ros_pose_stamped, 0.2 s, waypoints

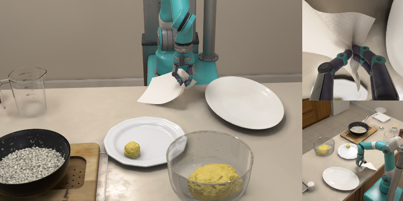R 359 36 79, 1 1 -100, 23 97 1, 0, tips 0 -8 123, 10 5 124, -10 6 124. Camera 1841 -39 916, -85 -2 -52, -1 100 -3
pose: {position: {x: 0.3593, y: 0.0364, z: 0.0793}, orientation: {x: 0.114, y: 0.993, z: 0.004, w: 0.003}}
gripper: {position: 0.0000}
thumb: {thumb_x: 0.0000, thumb_y: -0.0076, thumb_z: 0.1232}
index: {index_x: 0.0097, index_y: 0.0050, index_z: 0.1237}
middle: {middle_x: -0.0097, middle_y: 0.0061, middle_z: 0.1243}

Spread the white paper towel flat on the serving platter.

pose: {position: {x: 0.3593, y: 0.0364, z: 0.0813}, orientation: {x: 0.120, y: 0.993, z: 0.006, w: 0.000}}
thumb: {thumb_x: 0.0000, thumb_y: 0.0043, thumb_z: 0.1180}
index: {index_x: 0.0097, index_y: -0.0042, index_z: 0.1198}
middle: {middle_x: -0.0097, middle_y: -0.0039, middle_z: 0.1200}
